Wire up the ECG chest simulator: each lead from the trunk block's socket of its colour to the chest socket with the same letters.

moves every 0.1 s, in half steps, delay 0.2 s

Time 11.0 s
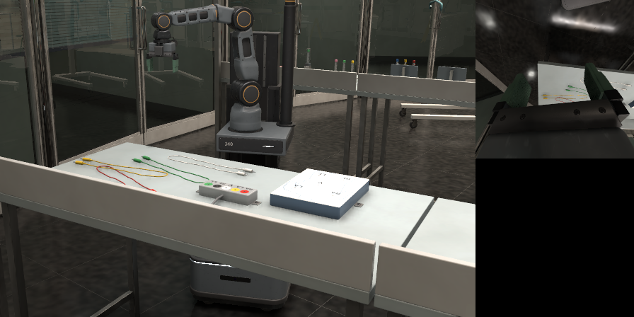C517 R422584816500600500598500481094e500532852

hold
R500496500
R500486500e500486500
R500472500e500468500
R500458500e500458500
R500450500e500458500
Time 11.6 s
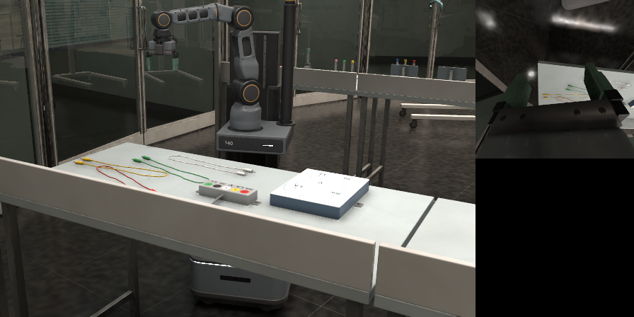C517 R422582816500600500598500481094e500531852

R500450500e500460500
R500458500e500460500
R500458500e500460500
R500460500e500460500
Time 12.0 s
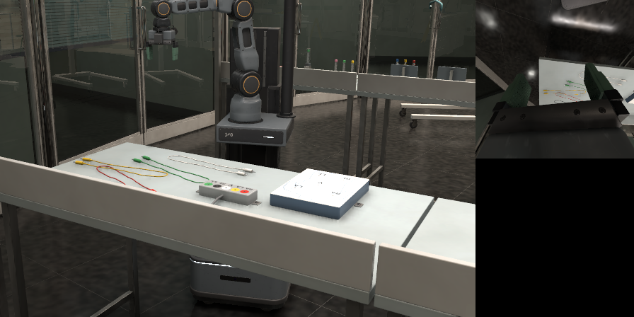C517 R422571816500600500598500481094e500522852

R500462500e500460500
R500462500e500460500
R500462500e500460500
R500460500e500460500
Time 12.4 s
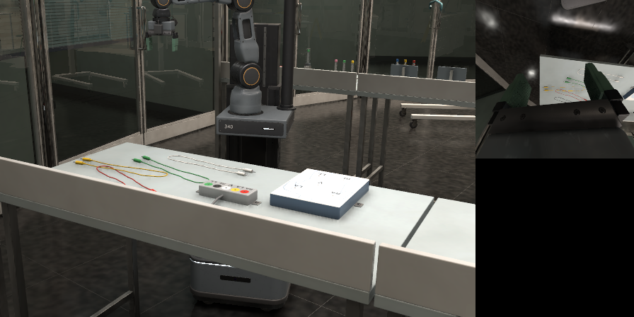C517 R422562816500600500598500481094e500513852

R500462500e500460500
R500470500e500460500
R500484500e500472500
R499496498
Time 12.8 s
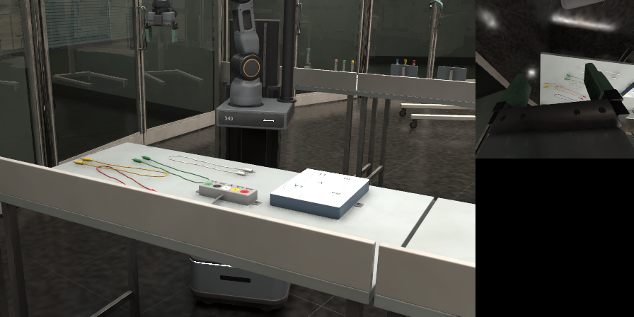C517 R422553816500600500598500481094e500502852

hold
hold
hold
B501500501
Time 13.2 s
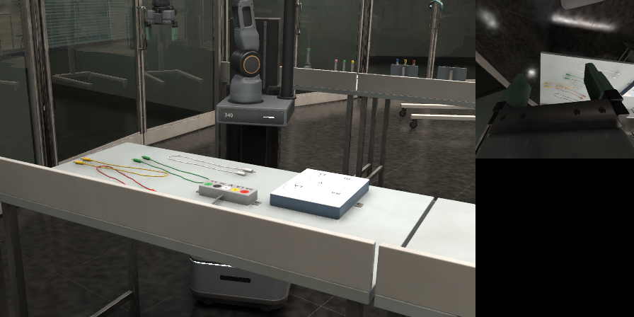C517 R422553816500600500598500481094e499501852

B506500510
B515500525
B525501542
B533502555
R501500498 B539502563
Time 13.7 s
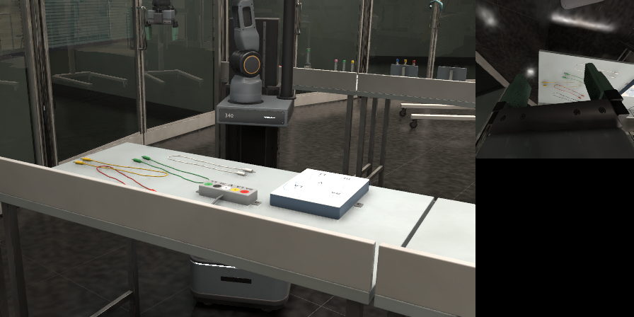C517 R423552811500600499599500484094e500501849

R502500498 B542502565
R502500498 B542503567
B539503565
B535502555
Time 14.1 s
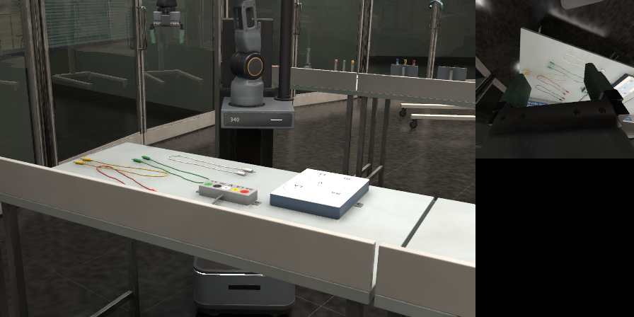C517 R434553779500600500600500502094e502501831

B528501542
B520501530
B510501515
R498498504 B507500499
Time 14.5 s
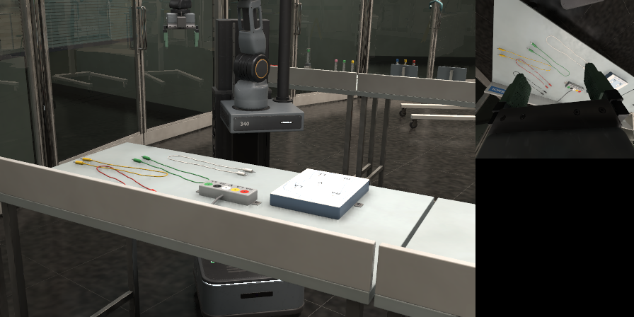C517 R451553749500600500598500521094e508501813

B514500486
B528500475
R500502494 B540499465
B550498455
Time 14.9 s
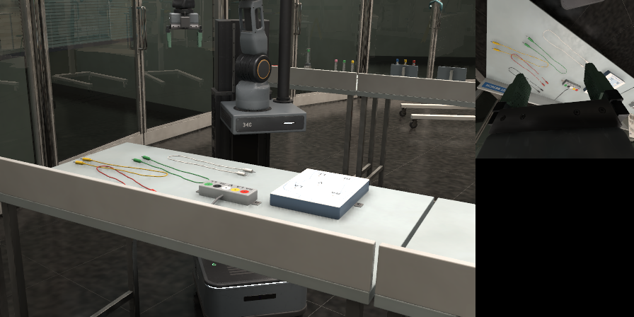C517 R451552747500600499598500521094e509501809

B557498451
B560497450
B560497449
B557497452
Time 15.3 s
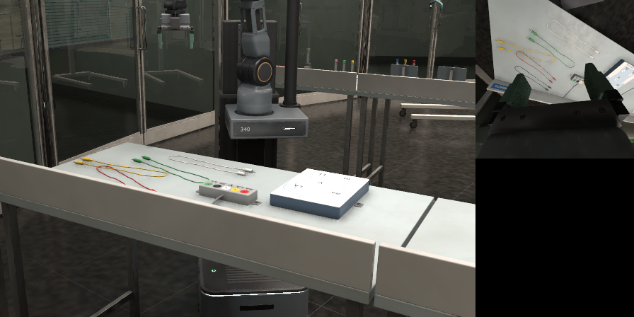C517 R443553731500600500600500507094e509501783

B550498459
B541498466
B530499475
B517499487
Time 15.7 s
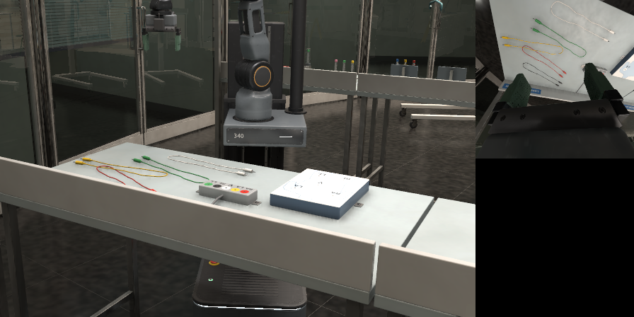C517 R433553718500600500600500493094e506501761

R502500501
hold
R500498502
hold
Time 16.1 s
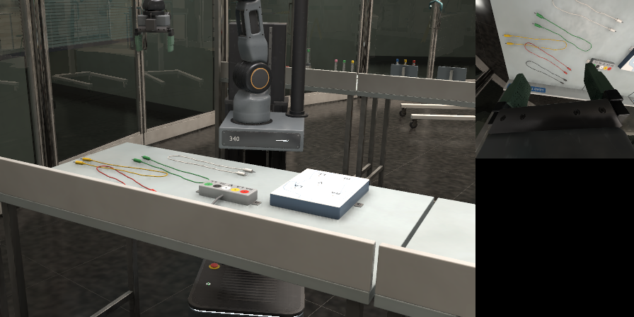C517 R431553714500600500599500489094e505501757

hold
hold
hold
hold
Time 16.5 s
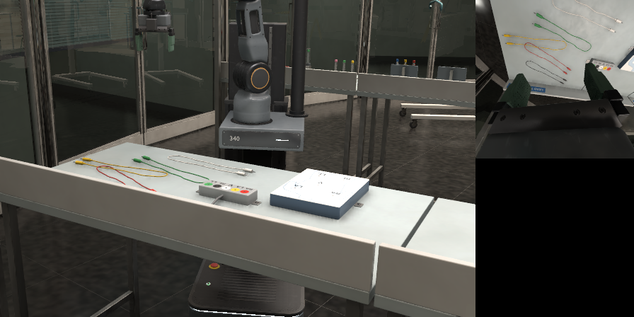C517 R431553715500600500599500489094e505501757

R504502499502504500460
R510504498506510499460
R524512496512526497460
R539522492519542495500
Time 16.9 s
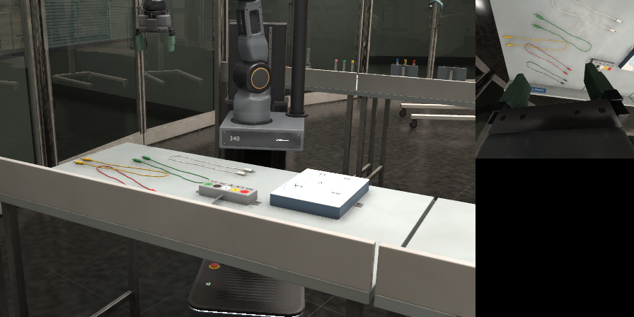C517 R431553715500600501599500487094e505501757

R561536487526556489460
R578552480531568484460
R587570476530572480460
R593584475527572477462
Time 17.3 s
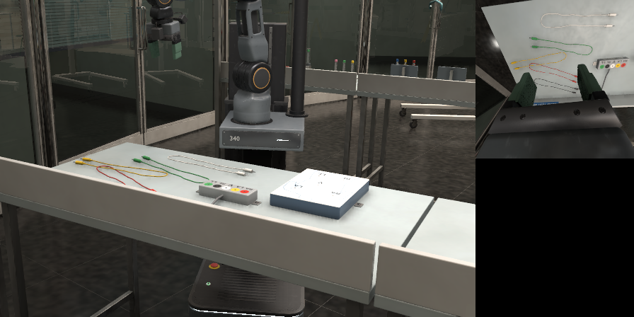C517 R442559712509598516588499453068e505501756

R595596474524570473500
R594604472519568470500
R591612469513566468500
R587614468508564467500
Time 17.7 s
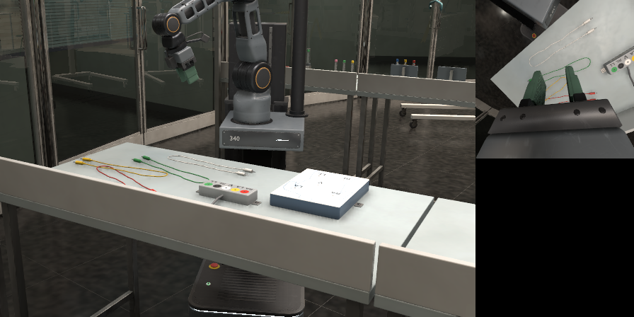C517 R465582706541588522546500411027e500502750

R586616466504564468500
R586616466502566467500
R584612464498568466500
R577606462492568467500
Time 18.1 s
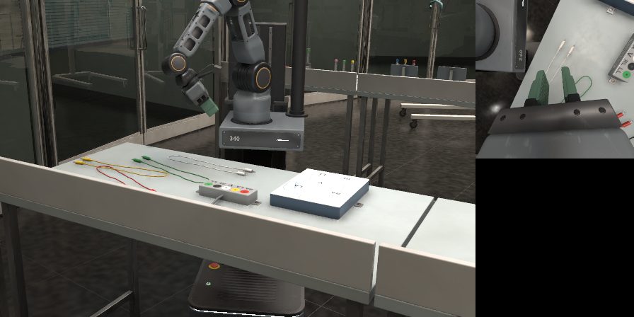C517 R483604700565576504505500400025e494505743

R567596464488566470500
R554588470487560474500
R534574481489546482500
R520560489491530490500
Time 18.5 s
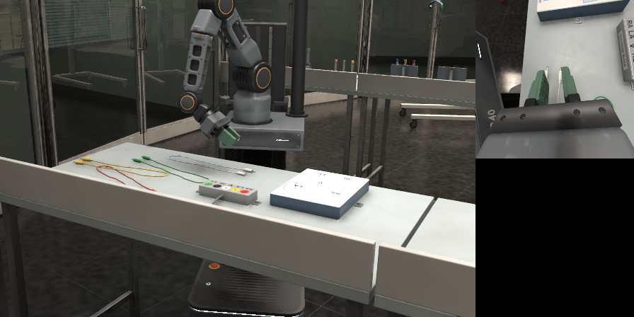C517 R499626693574557465457501409025e481514730

R509544494495516497500
R501530498498506500500
R500516498
R500506498500502500500
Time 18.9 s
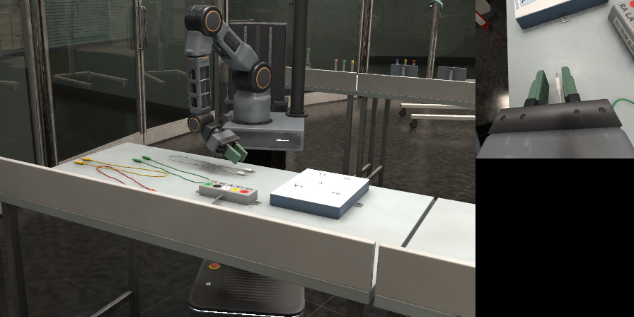C517 R503638690570550449441500419025e471527719

R500502500
hold
hold
hold
R500502500
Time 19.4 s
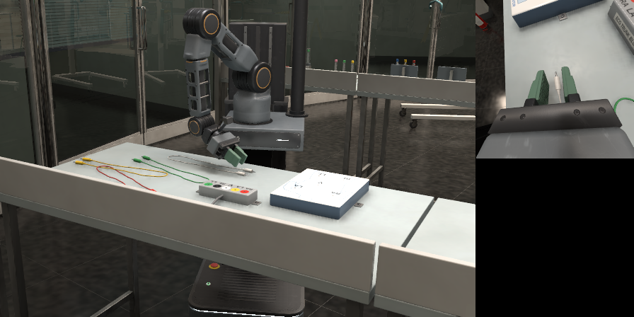C517 R503640690569550448440500420025e470530718

R499506502500498500500
R499510502
R499512502500498500500
R499512502500498500500
R498510500500498500500
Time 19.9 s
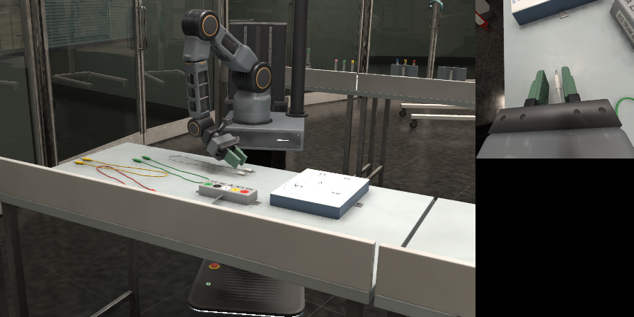C517 R503641691570550449441500419025e469531717

R498510500
R500512500
R500512500
R500510500
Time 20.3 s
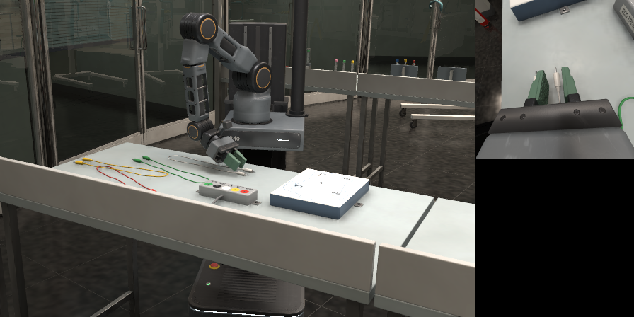C517 R503644691571550450442500418025e467533716

R500510500
R500510500
R500512500
R500512500
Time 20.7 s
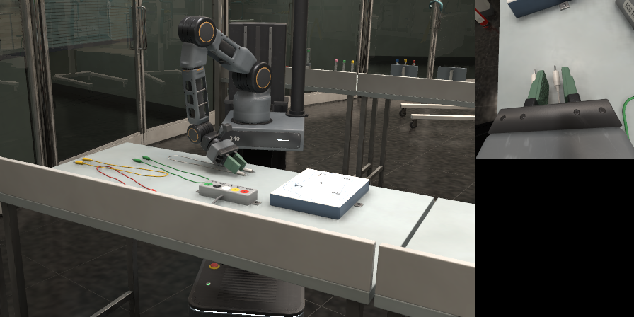C517 R503647691571550450442500419025e466536715

R500510500
R500500500 B500500500
hold
hold
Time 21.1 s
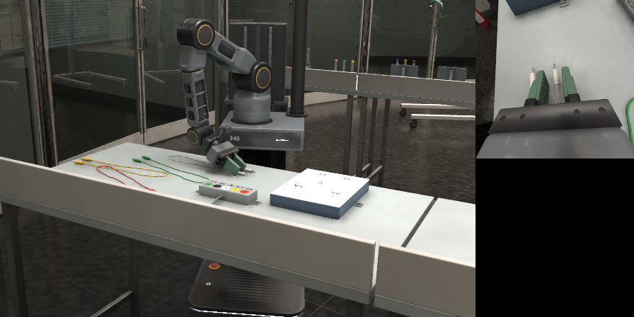C517 R503648691571550450442500419025e465538714

hold
hold
hold
R500500500500500500474
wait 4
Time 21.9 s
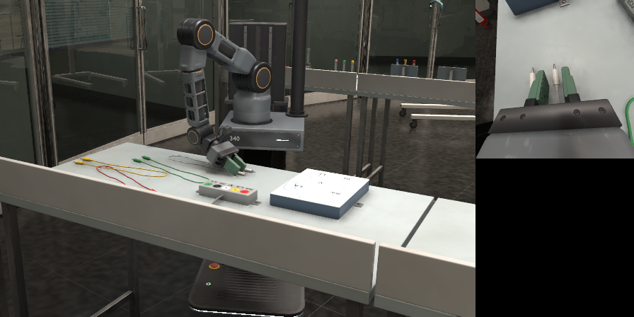C517 R503648691571550450442500419017e465538714

hold
hold
hold
R497492495
R491482488
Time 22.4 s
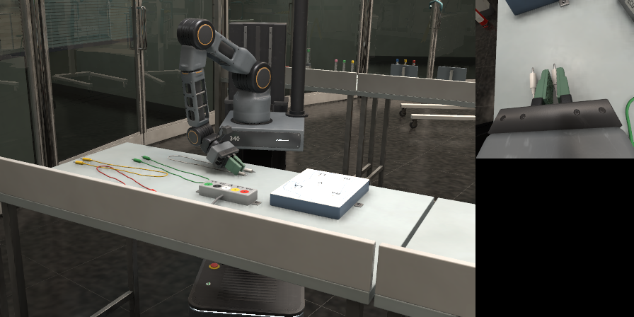C517 R503648691571550450442500419010e465538714

R481458474503498503500
R474436455507494511500
R475426442515486525500
R481426435524482539500
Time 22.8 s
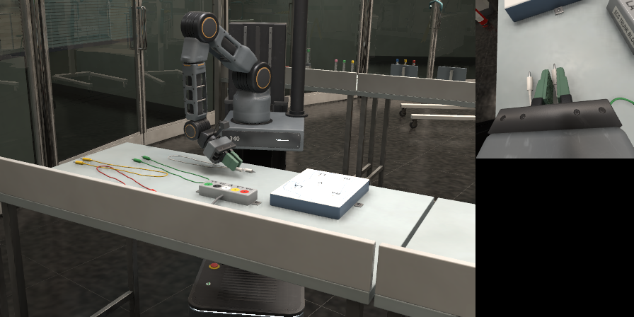C517 R500641687570552452443500418010e468532716

R489442431530476552500
R495460429532472562500
R496476427529474567500
R495486425525474568500
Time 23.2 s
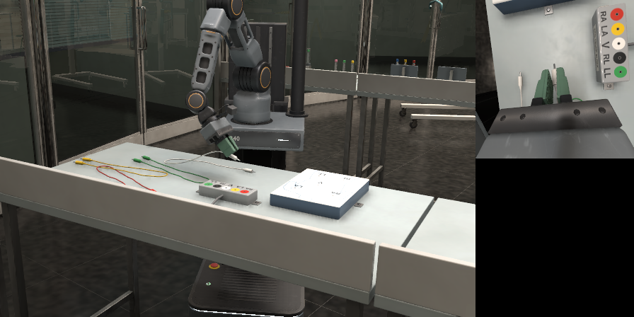C517 R496626670549584479460500408010e493513723

R495496425521474569500
R493500423518474570500
R494500425514474573500
R492498428510474574500
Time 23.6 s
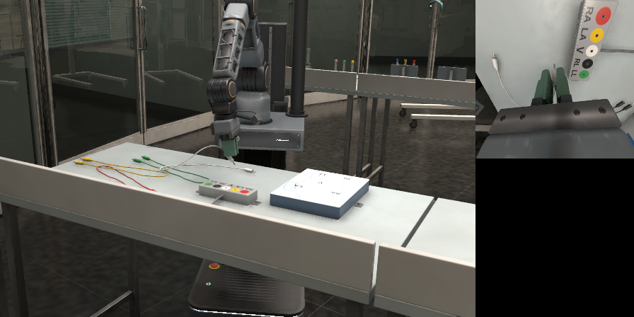C517 R496624655509600498478500403010e502514718

R493500438506476566500
R493508456504482550500
R494522475502488532500
R496536491500494515500
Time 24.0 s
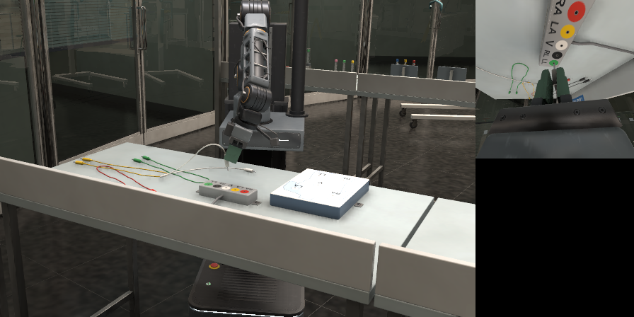C517 R496624639460591501497499400010e513523706

R498538499501498504500
R497528503
R499516502
R499506502500500500500
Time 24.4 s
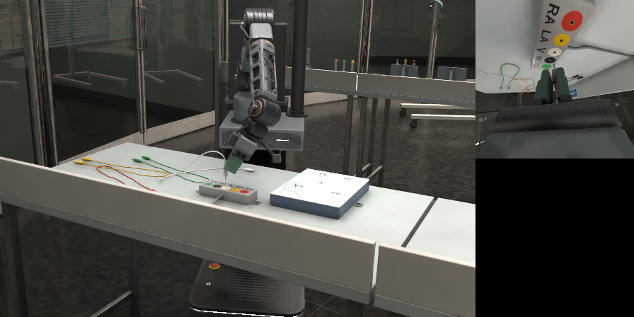C517 R495631637450587499501500400010e516529701

hold
hold
R500502500
R501506498
